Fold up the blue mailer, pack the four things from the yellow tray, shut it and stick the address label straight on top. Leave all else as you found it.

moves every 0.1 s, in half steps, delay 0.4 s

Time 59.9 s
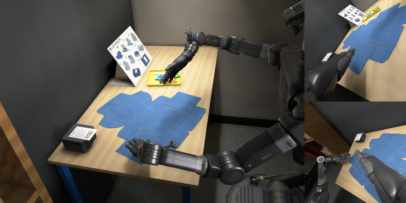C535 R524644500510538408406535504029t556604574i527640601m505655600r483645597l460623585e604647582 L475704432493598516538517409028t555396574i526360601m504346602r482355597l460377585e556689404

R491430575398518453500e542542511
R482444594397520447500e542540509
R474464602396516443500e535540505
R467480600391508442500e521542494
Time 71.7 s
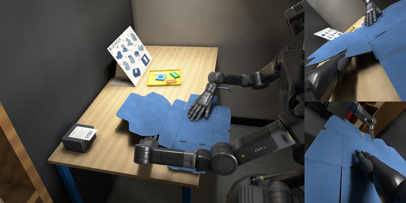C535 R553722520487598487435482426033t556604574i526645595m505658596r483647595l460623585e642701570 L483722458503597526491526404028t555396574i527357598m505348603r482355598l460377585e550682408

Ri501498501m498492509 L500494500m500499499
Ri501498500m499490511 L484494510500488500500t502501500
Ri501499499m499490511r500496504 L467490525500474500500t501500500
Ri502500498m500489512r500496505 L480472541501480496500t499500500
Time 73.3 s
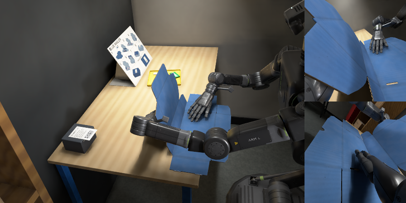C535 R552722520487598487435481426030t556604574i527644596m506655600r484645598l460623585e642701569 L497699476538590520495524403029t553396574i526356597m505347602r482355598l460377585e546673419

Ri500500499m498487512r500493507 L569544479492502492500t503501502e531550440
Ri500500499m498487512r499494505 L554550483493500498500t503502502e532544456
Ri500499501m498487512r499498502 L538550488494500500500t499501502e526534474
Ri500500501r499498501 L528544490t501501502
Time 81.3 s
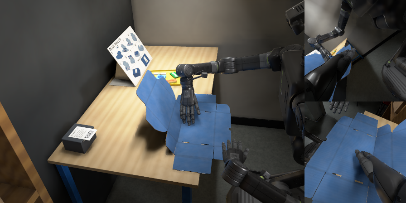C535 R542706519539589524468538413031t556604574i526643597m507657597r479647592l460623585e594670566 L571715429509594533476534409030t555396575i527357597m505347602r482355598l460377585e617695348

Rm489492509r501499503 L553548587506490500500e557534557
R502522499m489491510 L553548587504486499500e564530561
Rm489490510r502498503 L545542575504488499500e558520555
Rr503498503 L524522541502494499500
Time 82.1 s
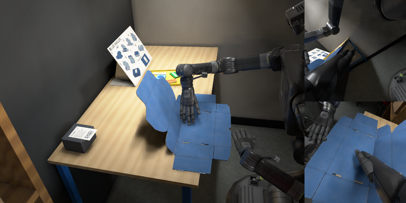C535 R542706519539589524468537413031t556604574i526643597m506656598r477647593l460623585e593670566 L593735466506591542488542410030t555396575i527357597m505347602r482355598l460377585e638710370

Rm487489511r505497505
Rm487487512r504496505
Rr503498503 L494504500
Rr503497504
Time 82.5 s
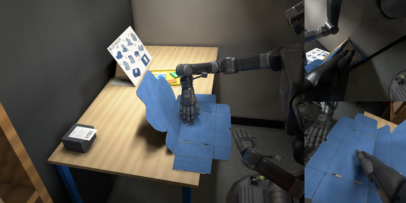C535 R542706519539589524468537413030t556604574i526643597m506656599r479647595l460623585e593670566 L594736467506591542489542410030t555396575i527357597m505347602r482355598l460377585e639710371

Rm487487512r502498503
Rm487486512r501497503
Rr501497504
Rm488486512r500498502
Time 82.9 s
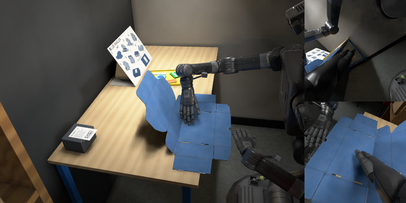C535 R542706518539589524468537413030t556604574i526643597m505655600r483646597l460623585e593670566 L594736467506591542488542410030t555396575i527357597m505347602r482355598l460377585e639710371

Rm488486512 L488498509500498500500
Rm488486513 L469492531500496500500
Rr500498501 L460480542500496500500
L470458527
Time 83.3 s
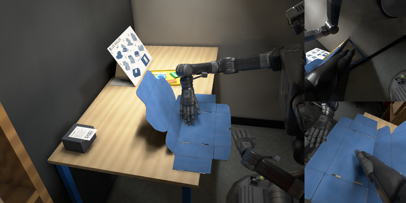C535 R542706518538589523469536412030t555604574i526643597m505654601r484644599l460623585e593670566 L594736467506591542489542410030t555396575i527357597m505347602r482355598l460377585e638710371

L483442507499502498500
Rm489485514r499497503 L482434501500506500500e458510511
Rm489484514r499497503 L471438502500508500500e443512520
Rr499497503 L458442505500508500500
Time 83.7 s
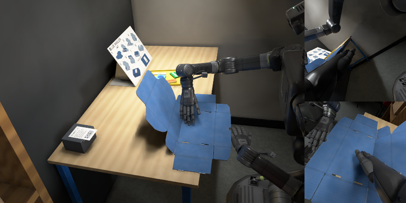C535 R542706518538589523469536412030t555604574i526643597m504655601r483645598l460623585e593670566 L589735472504591542490542410030t555396575i527357597m505347602r482355598l460377585e634714377

Rm490483515 L446452508499506498500
L439464512l500501501
Rm490483515r499499501 L435476513498502499500
L433484512490500501500l498500500
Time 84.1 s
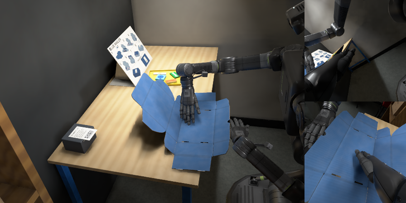C535 R542705518538590523468536412030t555604574i526643597m503655600r483643599l460623585e594670566 L586723473506591542487542410030t555396575i527357597m505347602r482355598l460377585e625716380

L432492508486498502500e429494529
Rm491483515r499499501 L438504506482498503500e439492527
Rm492483515 L449514503482498503500l495498497e451492519
L459520503486498502500l494498497
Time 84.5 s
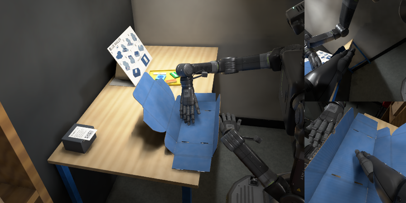C535 R542706518538590523468535412030t555604574i526643597m503654601r483642600l460623585e594670566 L575715475507591541484541410030t555396575i527357597m505347602r482355598l463379587e610717385

Rm493482516r500500501 L468524503491498498500l494498498
L474526503l493500499
Rm494482516r500500501 L478526504496496499500l493500500
Rm495482516r500502499 L482522503l491502501
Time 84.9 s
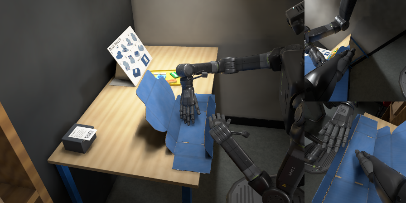C535 R542706518538590523468536412030t555604574i526643597m502654601r482643599l460623585e594670566 L564716476505595530483530406030t555396575i527357597m505347602r482355598l465378587e597716390

Lr500501501l490503503
Rm497482517r501501498 Ll489504504
Rr500501498 Ll488504503
Rm498481517 Lr499502502l487504504
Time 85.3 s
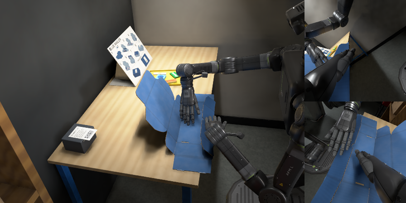C535 R542706518538590523468536413030t555604574i526643597m501654601r482643599l460623585e594670566 L560719476503596528481528406030t555396575i527357597m505347602r482354597l466373580e595715390

Rm498482516r500501500 Ll486505504
Rm498482516 Lr499502502l486505504
Rm499481517r500499501 Lr499502503l485506505
Ll484508506
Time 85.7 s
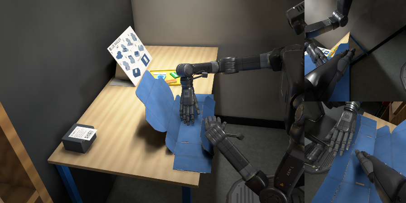C535 R542706518538590523467536413030t555604574i526643597m501654601r482645598l460623585e593670566 L559720477502596529481529406030t555396575i527357597m505347602r483354596l466373580e595715390

Rm500481517r500501499 Lr500503503
Rr500499500 Lr500501501l485509507
Rm500480517r500499501 Lr500501501l485510507
Rm501480518 Lr500501501l485510507
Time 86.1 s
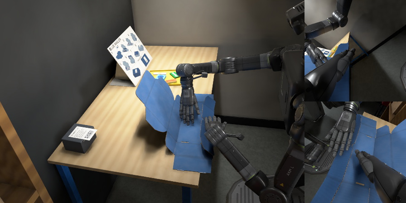C535 R542706518538590523467536413030t556604574i526643597m502654601r482646597l460623585e593670566 L559720477502596529480529406030t555396575i527357597m505347602r482354596l464372579e595715390

L487512499491492490500l485510507
Lr500499499l485510507
Rm501479518 Ll485511508
hold
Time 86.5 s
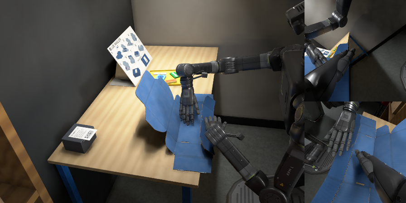C535 R542706518538590523466536413030t556604574i526643597m502654601r482645597l460623585e593670566 L559720477501596529480529406030t555396575i527357597m505347602r482355598l461374580e595715390

Rm502479518 Ll486511508
Rm502479518 L485514498l486511508
Ll486512508
Rm502478519 L487512497l486512509
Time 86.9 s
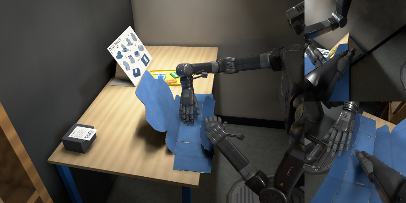C535 R542706518538590523466537413030t556604574i526643597m503654601r482645597l460623585e593670566 L560719477502596529479529407030t555396575i527357597m505347602r482355598l459375581e595715390

L505494495497490488500
Rm502478519 L531472492505490486500l487512509
Rm502478519 L557472489513492486500l488512508
L579488485520496488500l494508505e590512474
Rr499499501 L581510476514496492500l499505504
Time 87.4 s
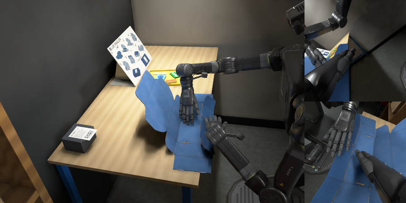C535 R541706518538590523466537413030t556604574i526643597m503654601r483645597l460623585e593670566 L560719477501596530479529407030t555396575i527357597m505347602r482355597l459376582e595715390

L572520466503498495500l502501502
Rm500478519 L538512442491500498500l507495498
L500494417485500500500l511491495
Rm500477519 L478484404482500501500l509491494e486468433
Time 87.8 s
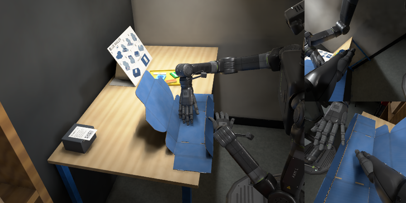C535 R541706519538590522466536413029t555604574i526643597m506654601r483645597l460623585e593670566 L568714476505593537483537409030t555396575i527357597m505347602r482355597l446387591e606717386

L475482401482500501500l505494494e485464436
L475482401482498501500l504496496e491460434
L477486399482498501500l503498498e499456434
L479490400482494501500e514454438
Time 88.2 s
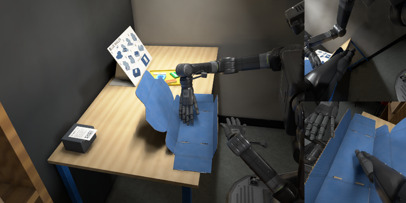C535 R541706518538590523466536413029t555604574i526643597m505654601r482645597l460623585e593670566 L579716464506593537484537409030t555396575i527357597m505347602r482355597l452384591e616714374

L481496399480488501500e528454443
Rr499500500 L486500400482484503500e541456454
Rm499478519 L488502402482484503500e550464462
L492502434488488501500
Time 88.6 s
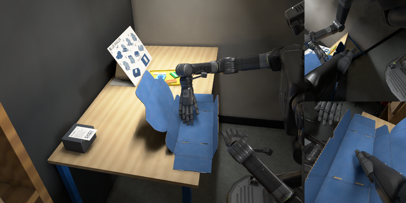C535 R541706518538590522466536413029t555604574i526643597m505653602r482645598l460623585e594670566 L574713442504597525485525404030t555396575i527357597m505347602r482355597l459377585e615705360

L495502474494494500500
hold
hold
Rm500478519
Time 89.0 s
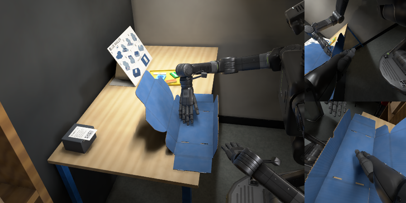C535 R541706518538590522466536413029t555604574i526643597m504653602r482645598l460623585e594670566 L571712420501599513495513401030t555396575i527357597m505347602r482355597l460377585e624697350

hold
Rr501500500
Rm500478518 L501498504
Rm500479518
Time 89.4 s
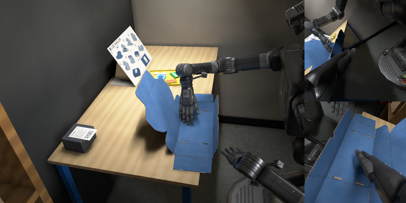C535 R541706518538590523466536413029t555604574i526643597m504653602r482645598l460623585e594670566 L570713417500599511497511401030t555396575i527357597m505347602r482355597l460377585e625696349

hold
Rm500478518
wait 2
L498498494487492499500
L494494487475482499500
L478492496473478499500
L459492509479480499500
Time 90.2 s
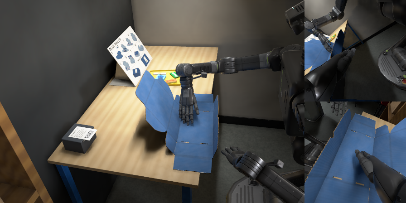C535 R541706518538590522466536413029t555604574i526643597m505653602r483645598l460623585e594670566 L571713417500599511497511401030t555396575i527357597m505347602r482355597l460377585e625696349

L436492517485488500500
L419494522491498498500e398494513
L408492527494510500500e386496529
L403486530492520500500e377496544
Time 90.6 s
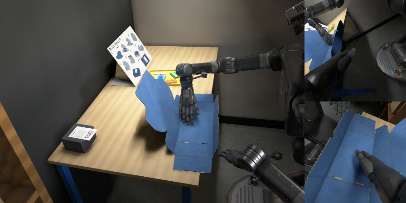C535 R541706518538590523466536413029t555604574i526643597m504653602r483645598l460623585e594670566 L568712415501600496509496401030t555396575i527357597m505347602r482355597l460377585e620693347

Rm499479517 L411482539487528497500e375494561
Rm499479517 L427476551486530493500e377480566
L447474558486526485500e385464564
L466474559486518477500m499500500e400458560
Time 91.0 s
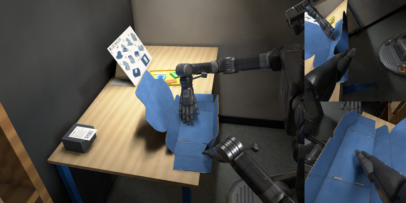C535 R541706518538590523466536413029t555604574i526643597m505653602r483645598l460623585e594670566 L551710419501599488507488401030t555396575i527357597m505347602r483355598l460377585e599691349

L490472555490506470500e425464551
L510472551493496467500e445472542
Rr499500500 L522478552499492473500e464476526
Rm498479518 L527486555503494481500m500498499e475476515
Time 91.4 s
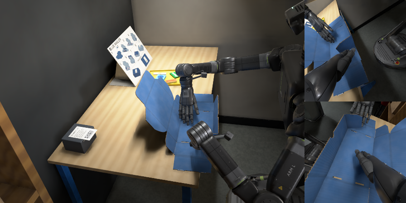C535 R541706518538590522466536413029t555604574i526643597m505653602r483645597l460623585e594670566 L537706429507597477486478403029t555396575i527357597m505348603r482355598l460377585e573687362

L538492550505496488500m500498499e487482506
L546498539e497496503
L533500522i501499498
L513494509502500501500
